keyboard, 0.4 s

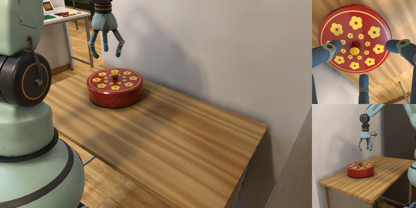R -182 331 882, -1 100 0, -96 -1 27, 74, tips 0 -45 147, 39 23 146, -39 22 147. Base. Camera 556, 2 54 84, 100 -3 0

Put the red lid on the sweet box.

esc
